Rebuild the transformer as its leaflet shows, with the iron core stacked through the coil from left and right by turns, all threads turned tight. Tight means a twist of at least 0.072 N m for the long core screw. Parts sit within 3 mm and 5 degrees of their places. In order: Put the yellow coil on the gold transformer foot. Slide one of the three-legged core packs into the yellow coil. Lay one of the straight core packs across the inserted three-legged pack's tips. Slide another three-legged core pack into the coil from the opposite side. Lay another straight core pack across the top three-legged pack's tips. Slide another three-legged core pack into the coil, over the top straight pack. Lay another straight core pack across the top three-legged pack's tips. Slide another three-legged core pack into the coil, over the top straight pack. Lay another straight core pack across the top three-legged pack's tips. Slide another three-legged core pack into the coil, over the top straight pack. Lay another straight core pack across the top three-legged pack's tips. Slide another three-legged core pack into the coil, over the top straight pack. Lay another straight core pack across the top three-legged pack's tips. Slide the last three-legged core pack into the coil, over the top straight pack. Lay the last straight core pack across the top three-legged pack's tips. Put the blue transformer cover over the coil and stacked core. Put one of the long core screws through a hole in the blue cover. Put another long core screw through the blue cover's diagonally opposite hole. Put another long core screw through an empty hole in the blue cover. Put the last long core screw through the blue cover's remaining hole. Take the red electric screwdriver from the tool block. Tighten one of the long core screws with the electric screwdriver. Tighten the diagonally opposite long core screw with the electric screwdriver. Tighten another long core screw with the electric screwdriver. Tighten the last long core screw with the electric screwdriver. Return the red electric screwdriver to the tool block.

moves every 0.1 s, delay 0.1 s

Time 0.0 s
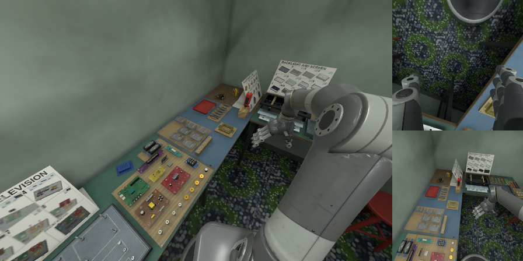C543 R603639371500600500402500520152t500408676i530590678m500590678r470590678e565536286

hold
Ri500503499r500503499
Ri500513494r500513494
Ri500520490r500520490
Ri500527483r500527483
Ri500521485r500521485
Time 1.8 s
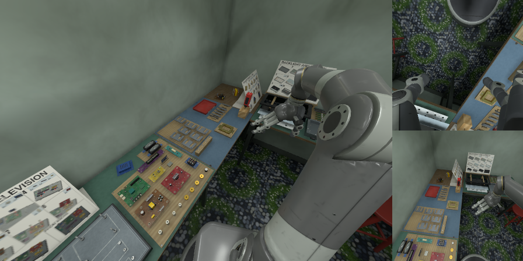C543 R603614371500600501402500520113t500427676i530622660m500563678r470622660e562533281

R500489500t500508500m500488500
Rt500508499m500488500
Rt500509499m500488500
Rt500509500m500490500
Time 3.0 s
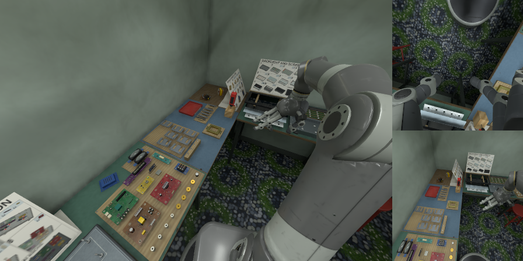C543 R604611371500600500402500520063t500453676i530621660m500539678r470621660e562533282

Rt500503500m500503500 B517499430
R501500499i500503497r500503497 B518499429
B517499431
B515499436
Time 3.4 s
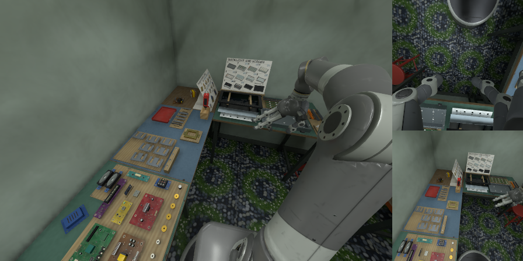C543 R604611370500600500402500520063t500455676i530624657m500541678r470624657e562533281

B514499443
B512499453
R499500501 B509500466
B505500479
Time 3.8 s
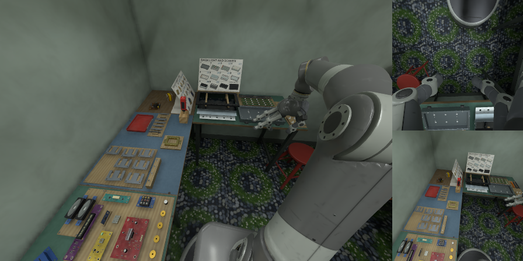C543 R604611370500600500402500520063t500455676i530625657m500541678r470625657e561533281

R498499500
B505500500
B512500503
R500501502 B520500503
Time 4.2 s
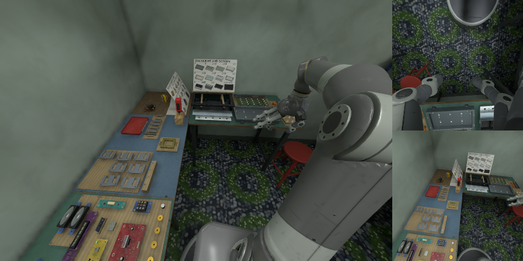C543 R604611371500600500402500520063t500455676i530625657m500541678r470625657e562533282

B527500504
B534500504
B541500505
B547500506
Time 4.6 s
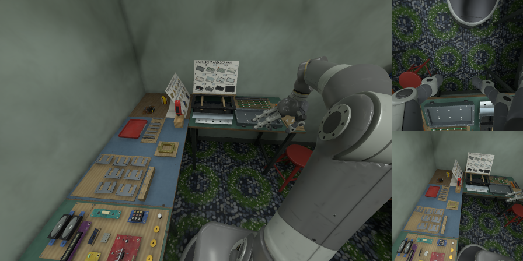C543 R603611371500600500402500520063t500455676i530625657m500541678r470625657e562533282

B553500507
B558500507
B562500507
B565500508
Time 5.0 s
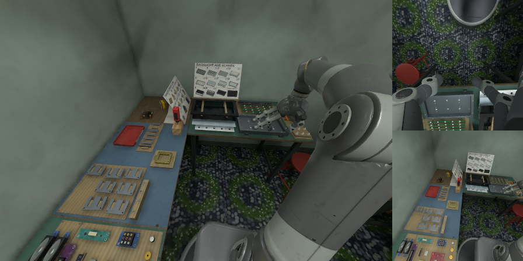C543 R603611371500600500402500520063t500455676i530625657m500541678r470625657e561533282

B567501509
B568501509
B569500506
B569500506
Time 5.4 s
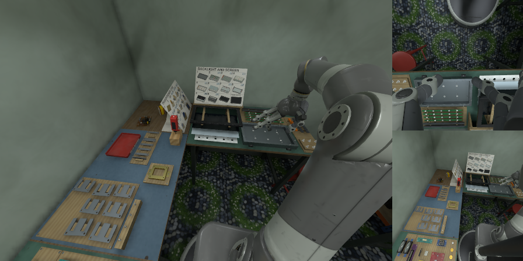C543 R603611371500600500402500520063t500455676i530625657m500541678r470625657e562533282

B568501509
B566501509
B562500506
B558500505
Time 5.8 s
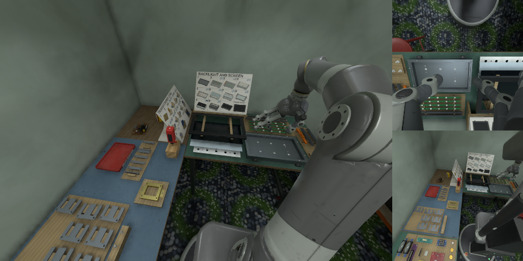C543 R603611370500600500402500520063t500455676i530625657m500541678r470625657e562533281

B554500507
B549500506
B543500505
B536500505
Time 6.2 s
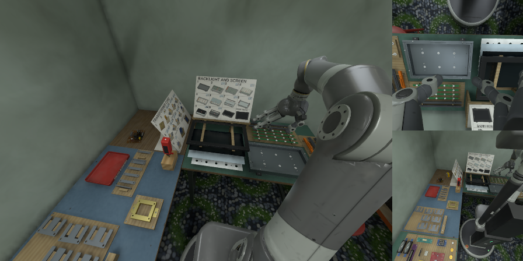C543 R603611370500600500402500520063t500455676i530625657m500541678r470625657e561533281

B529500504
B522500502
B514500501
B506500501
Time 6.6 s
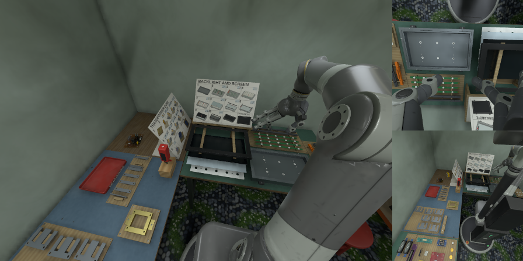C543 R603611370500600500402500520063t500455676i530625657m500541678r470625657e561533281

B502500504
B502500511
B505500521
R499501501 B508500531
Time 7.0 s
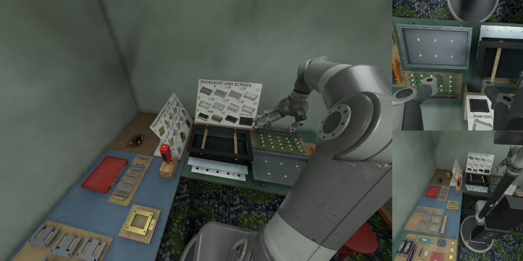C543 R603611371500600500402500520063t500455676i530625657m500541678r470625657e561533282

B510501540
R499500501 B511501549
B513501556
R499500500 B515501562
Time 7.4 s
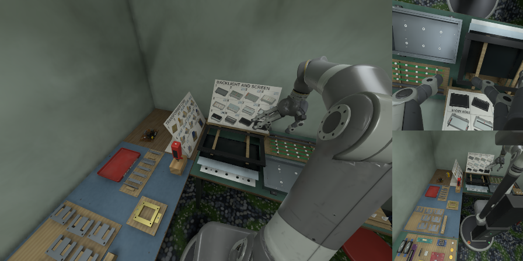C543 R603611371500600500402500520063t500455676i530625657m500541678r470625657e561533282

R499500500 B517501568
B518501572
B518501576
B519502578
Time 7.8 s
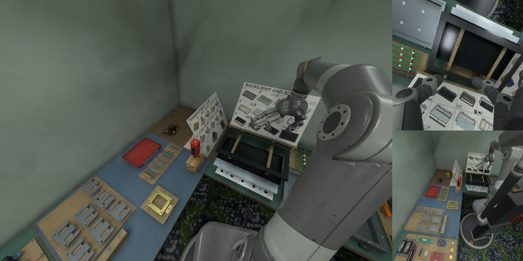C543 R603611371500600500402500520063t500455676i530625657m500541678r470625657e561533281

R499500500 B519502578
R499500501 B519502576
B518502574
B517502571
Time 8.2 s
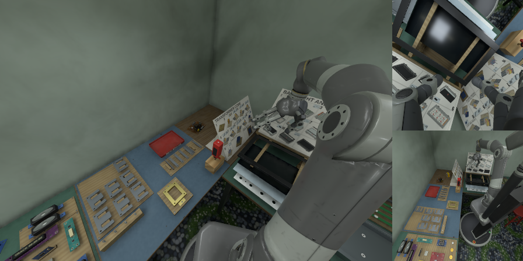C543 R603611371500600500402500520063t500455676i530625657m500541678r470625657e561533282

B516501567
B515501561
B514501556
B512501548
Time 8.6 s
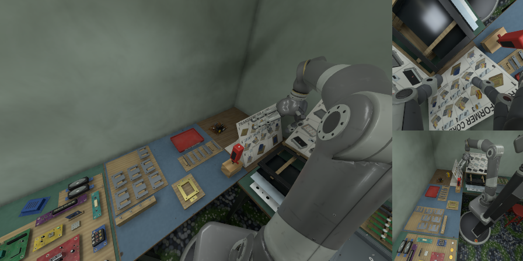C543 R603611371500600500402500520063t500455676i530625657m500541678r470625657e561533282

R501500499 B509501540
B507501531
B505501522
R501500500 B503501511
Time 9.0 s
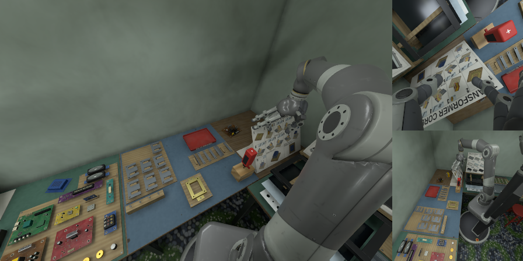C543 R603611371500600500402500520063t500455676i530625657m500541678r470625657e561533281

hold
hold
hold
R500500500
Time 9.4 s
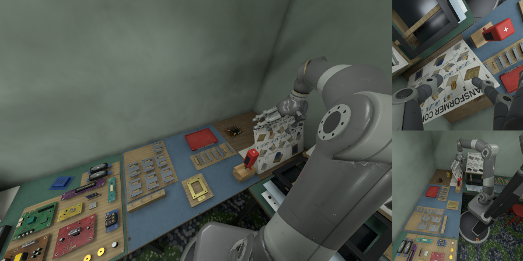C543 R603611371500600500402500520063t500456676i530625657m500541678r470625657e561533282

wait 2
R500492501 B500500500
R499484503
R494477514501502500500
R490476528501503500500
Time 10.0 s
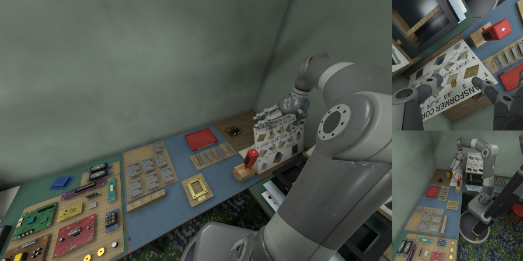C543 R603606372500600500402500521063t500456676i530625657m500541678r470625657e562534283

R486491541502504499500
R483509549502506499500
R481517551503506499500
R482521552503506499500
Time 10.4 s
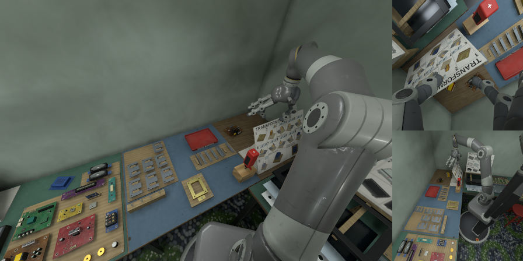C543 R597604391501600503404500528063t500456676i530625657m500541678r470625657e564541297

R483523551504506499500
R486525551504506499500
R493529549504506499500
R501535546504505499500
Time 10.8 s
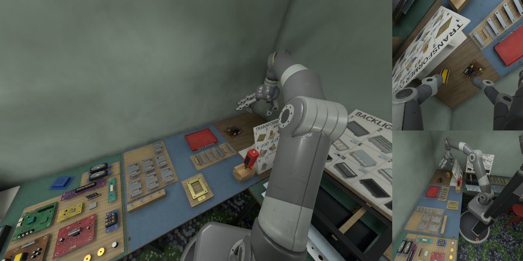C543 R590614413503600506407500537063t500456676i530625657m500541678r470625657e564555316

R511540539503505499500
R520542532503504499500
R530544522503503499500
R537544514503503499500
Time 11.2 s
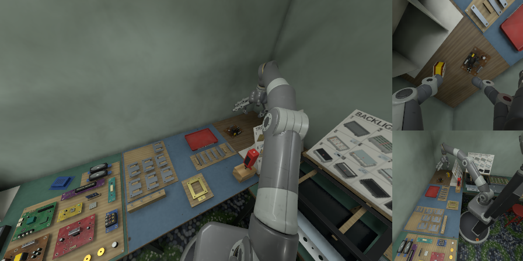C543 R596632429505599509410500544063t500456676i530625657m500542678r470625657e568573328

R539542509503502499500
R540539506502502499500
R535534504
R528528503502501499500
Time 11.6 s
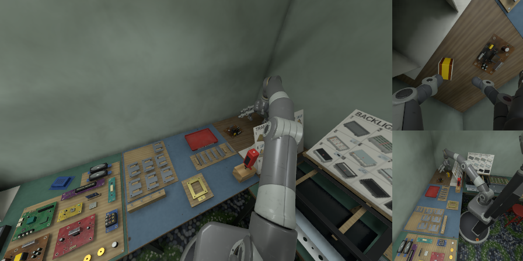C543 R613650432506599511412500547063t500456676i530625657m500542678r470625657e576586332

R518518502
R511510501
R506505501
hold
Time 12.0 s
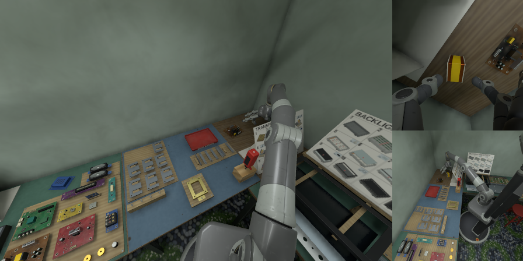C543 R620658433506599512412500548063t500456676i530625657m500542678r470625657e579591333

hold
hold
R501506502500503500500
R502512503500505500500
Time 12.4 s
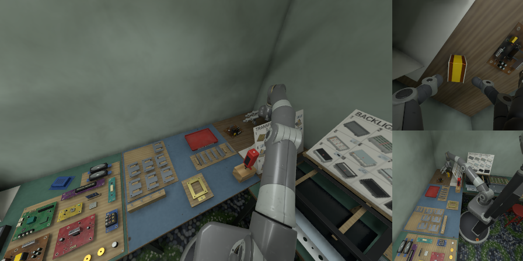C543 R620658433507599512412500548063t500456676i530625657m500542678r470625657e579592333

R502519503500504500500
R502522502500502500500
R501518500
R500512500
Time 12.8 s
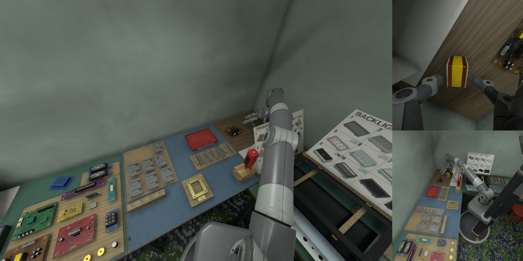C543 R621666434507599512415500553063t500456676i530625657m500542678r470625657e579596335

hold
R500501500
hold
R500500500
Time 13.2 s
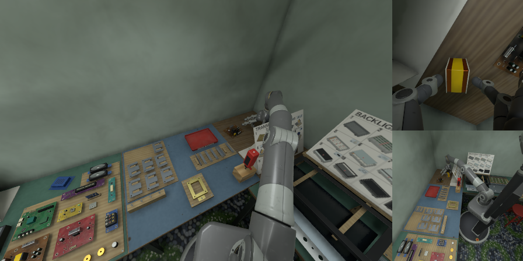C543 R621668434507599512415500553063t500456676i530625657m500542678r470625657e579595334

Rt500504500m500496500
Rt500512500m500488500
R501500499t500512500
Rt500508500m500494500
Rt500507498i500498502m500491498r500498502
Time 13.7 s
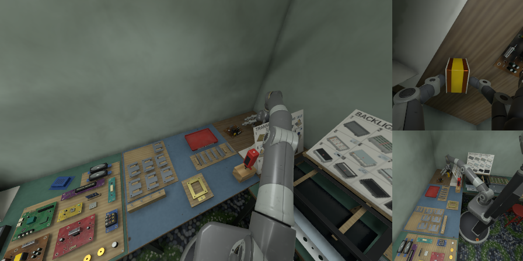C543 R621668434507599512415500553044t500465676i530625657m500532678r470625657e580595334

Rt500515495i500493506m500475492r500493506
Rt500524491i500493506m500462484r500493506
R500499500t500525491i500492506m500461483r500492506
Rt500527491i500492506m500460483r500492506
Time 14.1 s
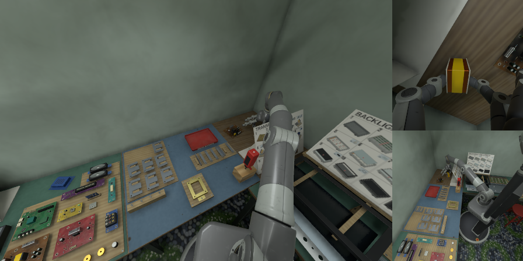C543 R621668434507599512415500553040t500467675i530619662m500530677r470619662e580595334

Ri500492506r500492506
R499497500t500526491i500492505r500492505
R497491499500501500500i500492505r500492505
R493484498500503500500i500492505r500492505
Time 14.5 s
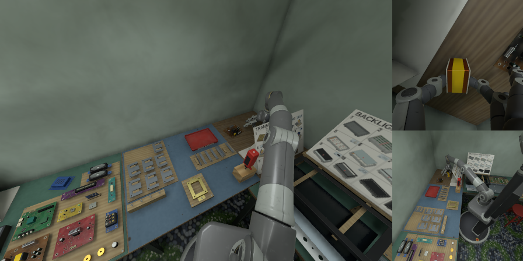C543 R621668434507599512415500553040t500467675i530608669m500530677r470608669e579594334

R483482494500507500500i500492505r500492505
R473482489500510500500
R465485485500512500500
R460490482500515500500
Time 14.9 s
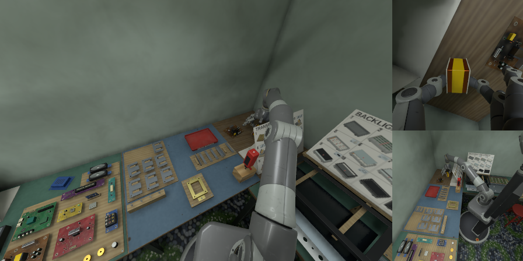C543 R612662431509599511422500563040t500467675i530600674m500530677r470600674e573578329

R454495481499518500500
R448495478499520500500
R446495475500521500500
R446495473500521500500
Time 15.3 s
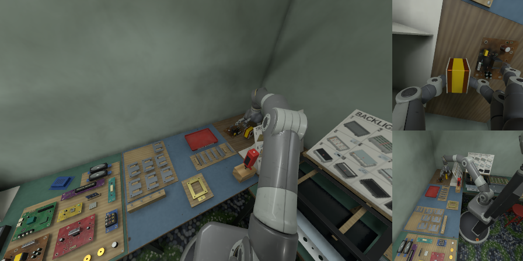C543 R591660422512599508443500582040t500467675i530599675m500530677r470599675e560561322

R448496471499522501500
R449496468499522501500
R451495464499522500500
R454495462499523500500
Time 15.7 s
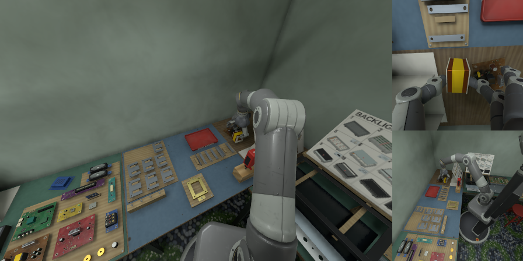C543 R570659410513599505470499595040t500467675i530599675m500530677r470599675e550553316

R457496460499523500500
R459496457499522501500
R461496454499522501500
R463496453499523500500
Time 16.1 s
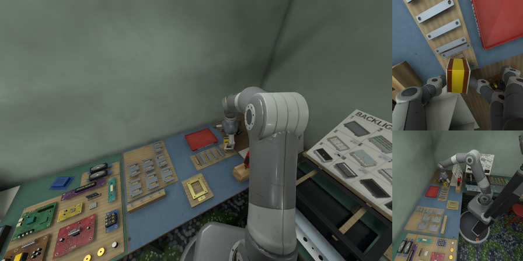C543 R548658389513599500509499600040t500467675i530599675m500530677r470599675e537541301

R463496453499523500500
R463496453499522500500
R464496452499522501500
R464496452499522501500
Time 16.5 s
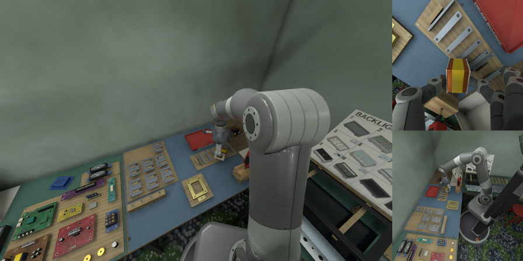C543 R532657368513599495543499590040t500467675i530599675m500530677r470599675e532533287

R464496453499522500500
R463496453499522500500
R463496453498522501500
R464496453499522501500
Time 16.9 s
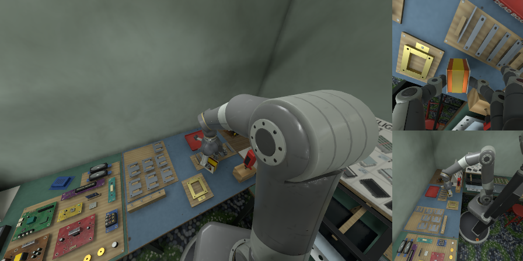C543 R515656347510599491571499570040t500467675i530599675m500530677r470599675e531529274

R468496458499520501500
R473496464499517501500
R480497475499512500500
R487498484499507500500
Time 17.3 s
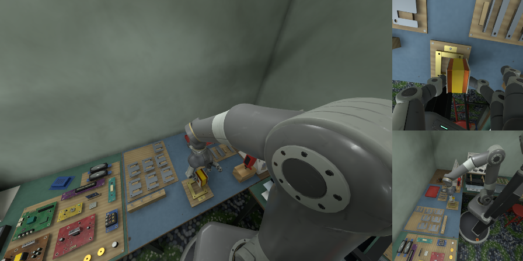C543 R502655329507599489588499547040t500467675i530599675m500530677r470599675e533527266

R493498492499504501500
hold
hold
hold
